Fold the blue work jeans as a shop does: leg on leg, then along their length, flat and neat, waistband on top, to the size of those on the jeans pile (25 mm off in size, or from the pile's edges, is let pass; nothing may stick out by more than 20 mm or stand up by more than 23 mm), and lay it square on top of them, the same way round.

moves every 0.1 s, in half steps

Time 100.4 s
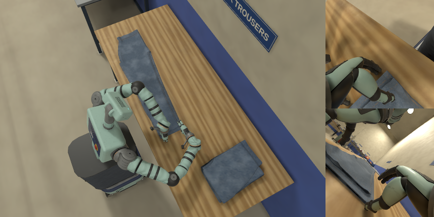C563 R520918423471577557465436568060t512503605i518575605m503576605e504887323 L488919407476585546461448576059t513496605i518424605m503425605e449835455

R496500504489500493500 L496500504490500495500
R493502505485500490500 L495500506487500493500
R493500507481502490500 L495500506487500493500
R493500507477500490500 L493502505485500492500
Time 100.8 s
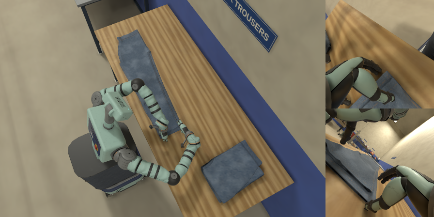C563 R520919424476584548462446575059t513503605i518575605m503576605e505882324 L487920407480590539459456580059t513497605i518424605m503425605e448835461

R493502507475500487500 L491504505483500492500
R491504507475500487500 L493502507483500492500
R491504507475500487500 L493502507481500490500
R491504509475500487500 L493502507481500490500
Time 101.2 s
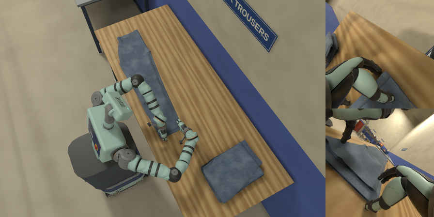C563 R519921424484594531457465583059t512504605i518575605m503576605e507875328 L486921408487596526456471585059t513497605i518424605m503425605e447835469

R491502509475500487500 L493504507483500492500
R493502507479500490500t501499500 L495504506485500492500
R495502508485500492500 L495502506487500493500
R495502506489500493500 L493502505488500495500
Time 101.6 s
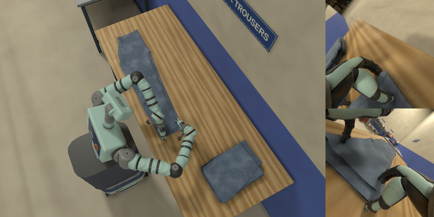C563 R518922426492598516455482588060t513503605i518575605m503576605e508869333 L486922409493599514455484588059t513497605i518424605m503425605e446837476

R493502505490500495500 L493502505492500495500
R493500505492500495500 L495502506494500495500
R496500504 L496500504494500497500
R498500502498500500500t500502500 L496500504
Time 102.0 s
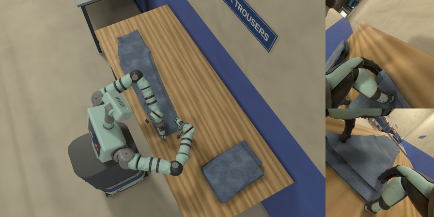C563 R518923426495599510455489588061t513502605i518575605m503576605e509868335 L485923410496599509455490589059t513497605i518424605m503424605e445837479

hold
hold
R498498502i500499500m500499500 Li500501500
R496498504t500507500i500494500m500494500 Lt500494500i500506500m500506500
R495498506t500512500i500488500m500488500 L496498504t500489500i500512500m500512500
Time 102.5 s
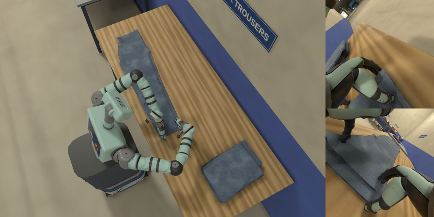C563 R518923427495599509455489589058t513503604i518574605m503574605e509867336 L485923410496600509455490589057t513496605i518426605m503425605e445837479

R495498506502500500500t500512500i500489500m500489500 L495498506t500489500i500511500m500512500
R495498506t500503500i500499500m500499500 L495498508502500500500t500497500i500502500m500501500
R493498505504500500500t500508499i500496499m500498499 L493498505t501492499i500505500m500502500
R493498505t501514498i500492499m500496499 L493498505502500502500t501487498i500509499m500504499
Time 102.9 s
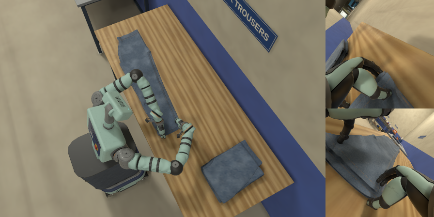C563 R517923428495599511455488588042t512511604i518565605m503566605e509868336 L485923411495599509455489589040t513486605i518434605m503433605e444837480

R493498505504500502500t501515498i500491499 L495498506504500502500t501487497
R495498508t501512498i500492499m500495499 L495498506504500500500t501489498i500509498m500506499
R495496506504500500500t500506499i500494499m500495499 L493498505504500500500t500495499i500504499
R495496506504500500500t500501500i500497500m500496500 L493498505504500502500t499500501i500501500m500503500
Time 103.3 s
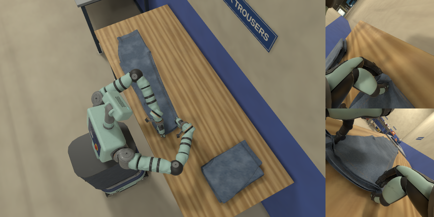C563 R516923429493599513455485588019t514526602i518556604m503559604e509869336 L484923412494599512455486588018t514473602i518445604m504440604e444836479

Rt499498501i500499500 Lt499503501
R496498502t499497501i500500501m500499501 Li500499501m500501501
Lt500503501
hold
Rm500499500 Lt500502501m500501500
Rt500499501
hold
L498498502t500501500
hold
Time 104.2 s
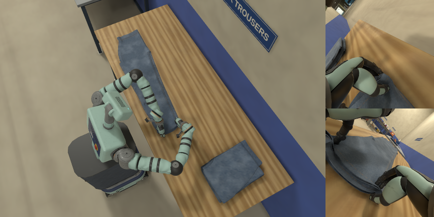C563 R516923429493599514455484588021t513522604i518555605m503556605e509869336 L484923413493599513455485588021t513477604i518444605m504442605e444836479

Rm500499500
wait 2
R498498502502500500500t500504499i500497499m500498500 L496498502502500500500t500497500i500502500m500502500
R496496504504500502500t501509498i500494499m500497500 L496498504504500500500t501493498i500505499m500503499
R496496504506500503500t501513496i499492498m500496499 L496498504506500503500t501488497i500508498m500505499
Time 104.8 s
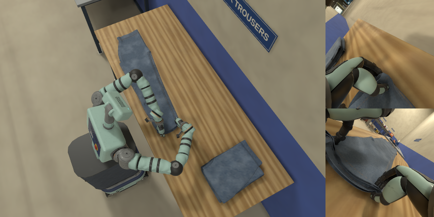C563 R516923430492598516455482588014t513526604i518552605m503553605e509870336 L484924413492599515455483588015t513473603i518447604m504444604e444836479

R495498506508500503500t501511497i499493498m500496499 L496498504506500503500i499507498
R495498506508500505500t500509498i500494498m500497499 L496496504508500505500t500493498m500503499
R496498504510500505500 L496496504510500505500t500495499i500503500m500503500
R496498504508500503500i500494499m500498500 L496498504508500503500i500503500
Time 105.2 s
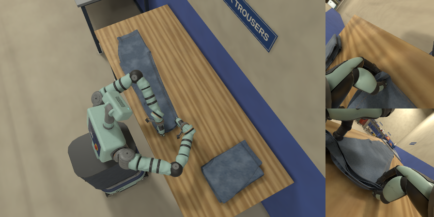C563 R515923431489597523456475586006t513532603i518550604m503550604e509873335 L483923414489597521456476587004t513467602i517451604m504448604e445835477

R496498504506500503500t501506498m500498500 L496498504506500503500t501496499i500504499m500503500
Rt501507498i499493498m500498500 Lt501495499i500505499
Ri499493498m500497500 Lt501494498m500503499
Rt501508498 Lm500503499
Ri500492497m500497499 L496498502t500493498i500505498m500503499
Rt501509497 Lm500503499
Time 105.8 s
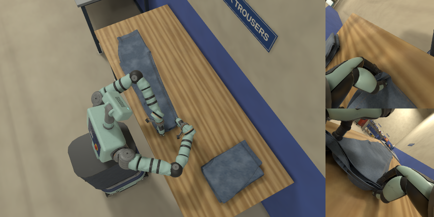C563 R515923431488596524456473586004t512532603i517549605m503548604e509874335 L483924414488597523456474586002t514466602i518452604m503450604e445835476

Ri500492497
Li499506498m500503499
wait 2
R496486504498500500500 L496486504
R493476507496500498500 L493474507498500498500t501493497m500503499
R493468509496500498500 L493466511496500498500
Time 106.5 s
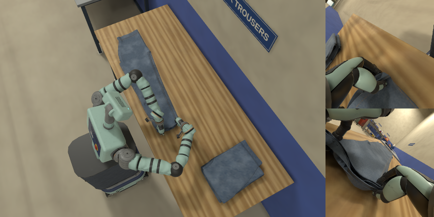C563 R515921432488597523456474586003t512532603i518549605m503548604e509872335 L483921415489597522456475586002t513466603i517452604m503450604e444834477

R491464511496500498500 L491464513496500498500
R491462513494500497500 L491462513494500497500
R491462513492500497500 L491462513494500497500
R490462515492500495500 L490462517492500497500
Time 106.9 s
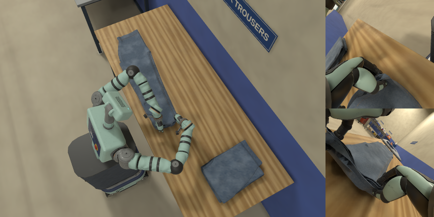C563 R514913434490598519456479587003t512532603i518548605m503548604e509867338 L482913418491598519455479587002t513467602i517453604m503451604e439830483

R488462517492500495500 L488462519490500495500
R486460519490500495500 L486462519490500495500
R488460521490500495500 L486462519490500495500
R488464521490500495500 L488464521492500495500
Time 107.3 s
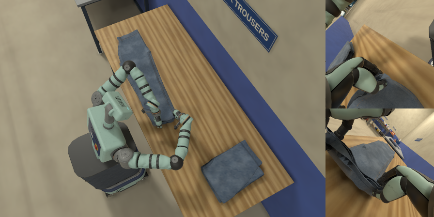C563 R512905438494599512455487588003t512532603i518548605m503548604e509860343 L479905422495599511455488588002t513467602i517453604m503451604e432828491

R488466519490500495500 L488468521492500497500
R486468521492500495500 L488470519490500497500
R486472521492500495500 L488472519490500495500
R488474519492500495500 L488476517492500497500
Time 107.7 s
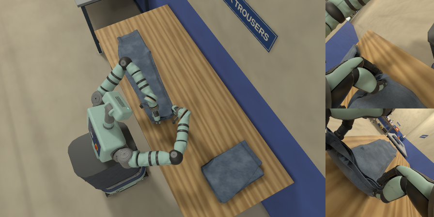C563 R509899442497600505454494589003t512532603i518548604m503548604e508854349 L477899426498600505454495589002t513466602i517453604m503451604e426828499

R488476517492500495500 L488480517494500497500
R488482515494500495500 L488484515494500497500
R491484511496500498500 L491486511
R495490506 L495490506498500500500
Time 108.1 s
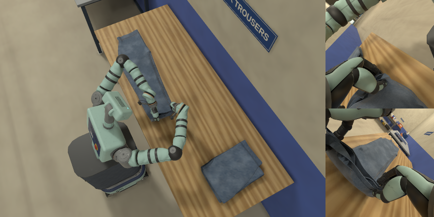C563 R508895446500600500454500589003t512532603i518548604m503548604e507850354 L475896429500600500454500589002t513466602i517453604m503451604e421829504

R498496502
hold
hold
hold
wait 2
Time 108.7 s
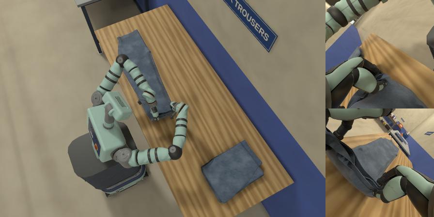C563 R508895446500600500454500589003t512532603i518548604m503548604e507850355 L475895430500600500454500589002t513466602i517452604m503451604e421829504

L498498498
hold
hold
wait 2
B500506500
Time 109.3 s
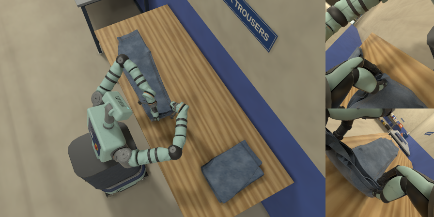C563 R508895446500600500454500589003t512532603i518548604m503548604e507850355 L476895430500600500454500589002t513466602i517452604m503451604e421829504

B500516500
B500526500
L493496509498500498500 B500536500
L493496505 B500546500
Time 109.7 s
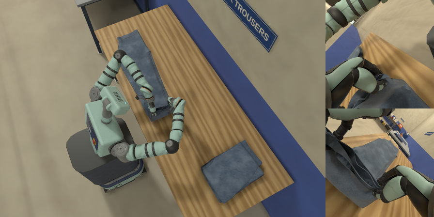C563 R502895458500600501454500589003t512532603i518548604m503548604e502850365 L470895441500600500454500589002t513466602i517452604m503451604e416830514

B500553500
B500559500
B500563500
B500564500
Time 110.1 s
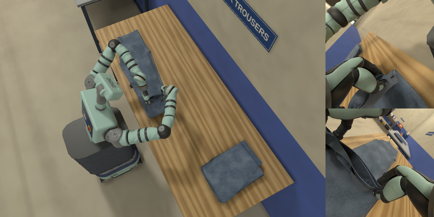C563 R489895482500600500454500589003t512532603i518548604m503547604e490850387 L457895465500600500454500589002t513466602i517452604m503451604e404829536

Rt502509497 B500564500
B500562500
R498496498m500497499 B500558500
Ri499492498 B500552500
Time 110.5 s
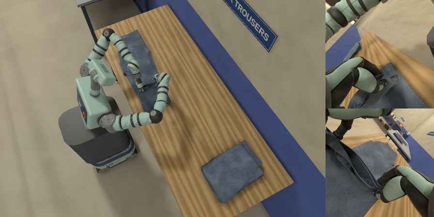C563 R477895506500600500454500589003t512532603i518548605m503547604e478850411 L445895489500600499454501589002t513466602i517452604m503451604e392829561

R498496496500500500500 B500545500
B500536500
Rt502510497i500492497 B500526500
Rm501497499 B500515500
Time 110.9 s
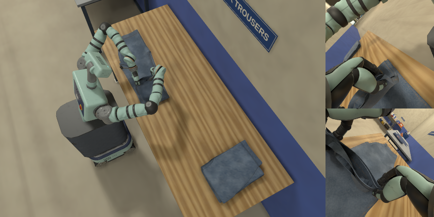C563 R470895519500600500454500589002t512532603i517547605m503547604e470850426 L438895502500600499454501589002t513466602i517452604m503451604e385829575

Ri500492497
hold
Ri499491497
Rm500497499
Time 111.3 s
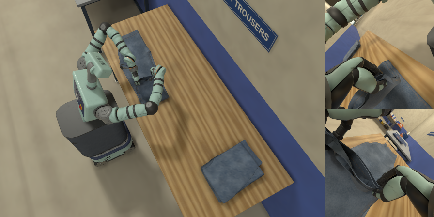C563 R470895518500600500454500589002t513532604i518547605m504546604e470850427 L438895502500600500455500589002t513466602i517452604m503451604e384829577

Rt501511496
hold
hold
Rm500496499
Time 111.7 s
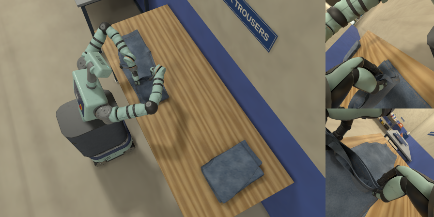C563 R470895519500600500454500589002t512532604i517547605m504546604e470850427 L438895502500600500454500589002t513466602i517452604m503451604e384829577

hold
hold
hold
R496502504496500498500t502512496i500491496 L493502505496500498500
R493508509492500495500 L491508509492500495500
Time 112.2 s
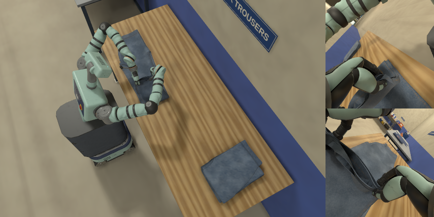C563 R470896519501600499454501589002t512532604i518547605m503546605e470850428 L438896502501600499455502589002t513466602i517452604m503451604e383830577

R490510515490500495500 L491510513492500495500
R488512515488500495500i499491497 L490512515490500495500
R488514515487500493500 L488514517488500495500
R488514517487500493500 L488516517488500495500
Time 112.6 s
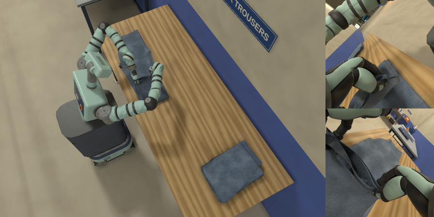C563 R468899522505599490454511588001t512532604i518547605m503545605e469848435 L436899506505599491455510589002t513466602i517452604m503451604e380835583

R488516519487500493500 L488518517487500493500
R488518517485500490500 L488520517487500493500
R488520517485500490500i499491496 L488520519487500493500
R488520517485500492500 L488520517485500492500
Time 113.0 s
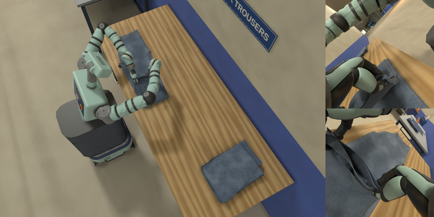C563 R467904526511597479456524586001t512532604i518546605m503545605e466847444 L434904509510598481456522587002t513466602i517452604m503451604e375842590

R488520515483500490500 L490522515485500492500
R491522513483500490500 L491522513485500492500
R491520513483500490500 L489520513485500492500
R491520513483500490500 L491522513483500492500
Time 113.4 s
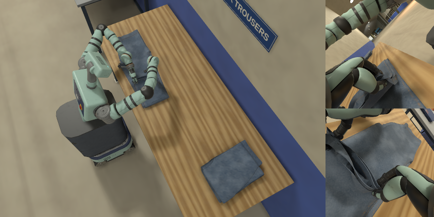C563 R465909529517592466458538582001t512532604i518546605m503545605e462847454 L433909513516594469457535583002t513466602i517452604m503451604e369854596

R491520511483500490500 L491522509483500492500
R491520511483500490500i499491497 L493520509485500492500
R493518509485500490500 L493520507487500493500
R493518507485500492500 L493518507487500493500
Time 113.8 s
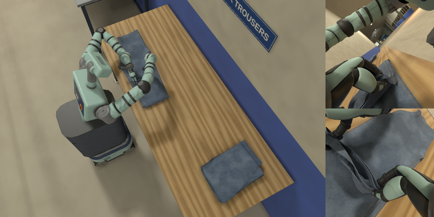C563 R464914532524586454461552576001t512532604i518546605m503545605e457848464 L431914515521588458460547578002t513466602i517452604m503451604e363868600

R493516505487500493500m500497498 L493516505487500493500
R495514506489500493500 L495516506489500493500
R496512504491500493500t502513496 L496514504490500495500
R496510502490500495500 L496510502490500497500
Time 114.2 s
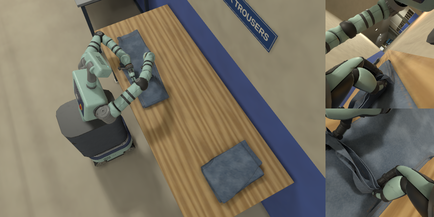C563 R463918533528579446464561571001t512532604i518546605m503545604e452851471 L430918517526583450462556574002t513466602i517452604m503451604e357879601

R496504500 L498504498494500497500
Rt502513495i499491496m501496499
hold
hold
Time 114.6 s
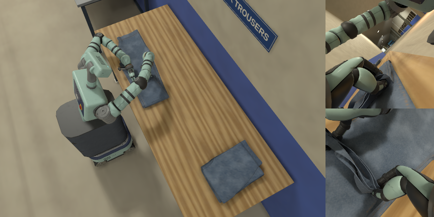C563 R463919534528578444465563569000t512532604i518546605m504544605e451851473 L430919517527581448463558572002t513466602i517452604m503451604e356882601

hold
hold
R498498496
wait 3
R496498502 L496498504
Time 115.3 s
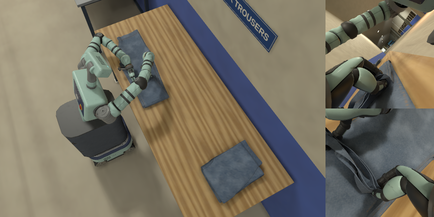C563 R463919534528578444465563569000t512532604i518546605m504544605e451851473 L430919517526581448463558572002t513466602i517452604m503451604e356882601

R493498507498500498500 L493498509
R491500511496500498500 L491498513498500498500
R489500513496500498500 L490500515496500498500
R490500515496500498500 L490500515
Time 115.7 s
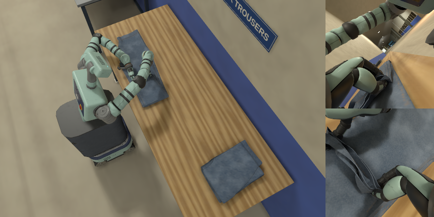C563 R461919536529576442465565568000t512532604i518546605m504544605e448853477 L429919520527580447464560571002t513466602i517452604m503451604e352884602

R491500513496500498500 L491500513498500498500
R491500511 L491500511498500498500
R491498509498498498500 L493500509
L495498506498500500500
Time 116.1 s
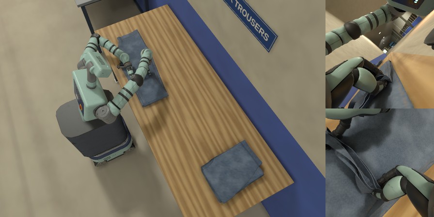C563 R459920540531574440466567566000t512532604i518546605m504544605e443856481 L427920523528579446464561571002t513466602i517452604m503451604e348885602

R498498498
hold
hold
R496494500502500500500 L500494498502500500500t501493498
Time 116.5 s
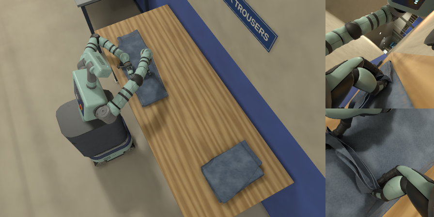C563 R459920540531574440466567566000t512532604i518546605m504544605e443856482 L427920524528579445464562570002t513466602i517452604m503451604e348886602

R496490502504500502500t501507497i499497498m499502499 L498492498504500500500t500499500i500502499m500499500
R498490500506500503500t501494499i500508500m499511500 L498490498506500503500t500509502i501493501m500493501
R498492498508500505500t500486500i500515500m500515500 L498492498508500503500t499516502i501487501m500488501
R498494498512500505500t500484501i500515500m500514501 L498494498510500505500t499516502i500487501
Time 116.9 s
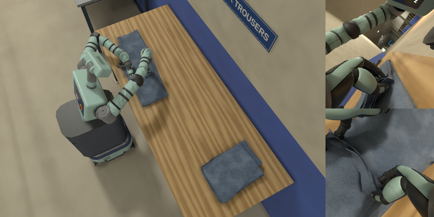C563 R459919541529578444464563569020t513524604i518556605m503556605e444855481 L427919524526582449463558573021t513477604i518443605m503442605e349882602

R496494498514502505500t500489501i500509500 L498494500510500505500t500510500i500492500
R496494498513500507500t500496500 L498492502512500505500t500504500i500497500
R496494500515500508500t500499500 L496492504511500507500
R496494502515500508500 L496494504511500507500
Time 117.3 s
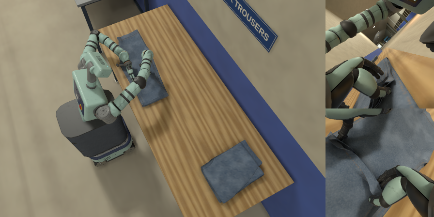C563 R458918542525585453461553575032t513517604i518562605m503562605e449854476 L426918525522587456460550577032t513484605i518438605m503439605e350876602

R496494502515500510500 L496496504514500505500
R496496502515500508500 L496496504512500505500
R496496502515500508500 L496496504512500505500
R496496504513500507500 L495498506512500505500
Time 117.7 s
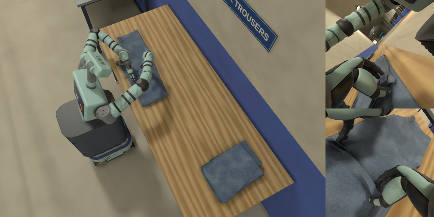C563 R457918544519591463458542581033t513517604i518562605m503562605e454854471 L425918527519591464458541581032t513484605i518438605m503438605e351870602

R496498504512500505500 L495498508510500505500
R496498504510500505500 L495498506508500505500
R496498502508500505500 L496498502506500503500
hold
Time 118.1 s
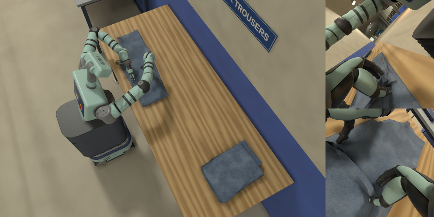C563 R457919545516594469457535583033t513517604i518562605m503562605e456856469 L424919529517593468457536583032t513484605i518438605m503438605e351867602

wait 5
L500496496
hold
hold
R500498498506500503500 L498498496506500503500
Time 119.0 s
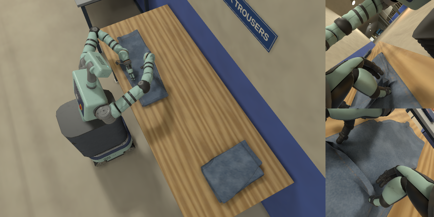C563 R457919545516594469457535583033t513517604i518562605m503562605e456856469 L425919528516594469457535583032t513484605i518438605m503438605e352867602

R500498498510500505500 L498498496512500505500
R500498496514500505500 L498496496513500507500
R502498496515500508500 L498498496515500508500
R500498498517500510500 L498498498517500508500
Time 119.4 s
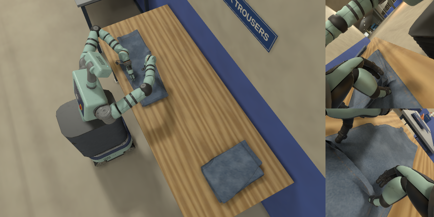C563 R457919546511597479455523586033t513517604i518562605m503562605e459858464 L424919528511597479456524586032t513484605i518438605m503438605e355862601

R500500498519502510500 L498498500517500510500
R500498500519500508500 L498498500519500510500
R498498502517500508500 L498496500519500508500
R496498504513500507500 L496496504515500508500
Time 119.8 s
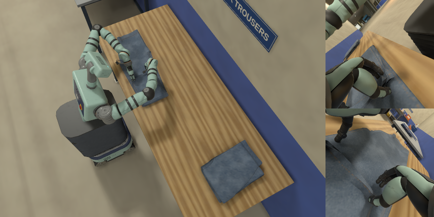C563 R457919547504600492455509589033t513517604i518562605m503562605e463862459 L424919530504600493455509589032t513484605i518438605m503438605e359858600

R493498505511500507500 L493496505511500507500
R493498505512500505500 L493496505510500505500
R495496506512500505500 L493498507512500505500
R495498506512500505500 L493498505512500505500
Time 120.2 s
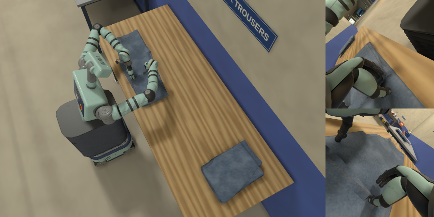C563 R456919549500600501454499589033t513517604i518562605m503562605e465865457 L422919532500600501454499589032t513484605i518438605m503438605e361855599

R495498506510500505500 L496498504510500505500
R493498505510500505500 L498498504510500505500
R494500503510500505500t500501500 L496498504510500505500
R498500500510500505500 L496500502510500503500
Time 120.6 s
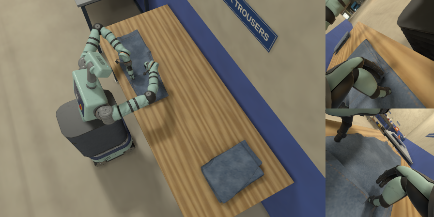C563 R455920551496600508455491589033t513516605i518562605m503562605e465868456 L422920533496600508454491589032t513484605i518438605m503438605e362853598

R498500500508500503500 L498500500508500503500
R498502500506500503500 L498502500506500505500
R496502498506500503500 L498502500506500503500
R496502498504500502500 L498500498
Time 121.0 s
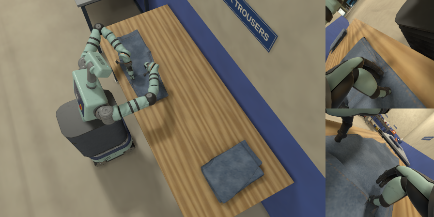C563 R454921551494599512455487588032t512517604i518562605m503562605e466871454 L421920534494599512455487588032t513484605i518438605m503438605e364853597

R498500498504500502500 L498500498504500502500m501500500
hold
Li500501500
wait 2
R498494498t501494500i500505500m500506500 L498494498t500505500i500494500m500494500
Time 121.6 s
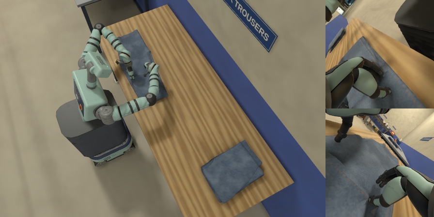C563 R454921551493599513455485588032t512517604i518562605m503562605e466872454 L421921534493599513455485588032t513484605i518438605m504438605e365852597

R498490498498500498500t501487500i500511500m500511500 L498490498498500498500t500511500i500487500m500487500
R498486498t501482499i500513500m500513500 L498486500t500513500i500485500m500482500
R498482496498500500500t500484499 L498484502498500498500i500491500m499484499
R499480494496500500500t500488499i500504500 L498482502496500498500m499492499
